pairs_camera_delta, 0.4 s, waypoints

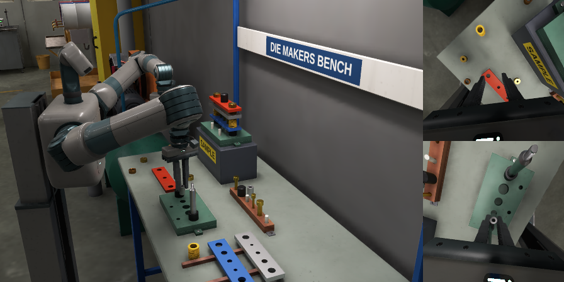R -112 169 1601, 2 93 36, -84 21 -50, 20. L -200 -53 1915, 2 94 35, 99 4 -16, 49. Base. Camera 832, -2 -93 -36

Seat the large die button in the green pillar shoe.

R: position x=-1 y=+4 z=+2 rotation rx=+0.0 ry=-0.1 rz=-0.3 grip=-20 | L: position x=-25 y=-47 z=+133 rotation rx=+0.7 ry=+3.7 rz=+1.5 | base forward=+0 left=+0 turn_left=+0.0
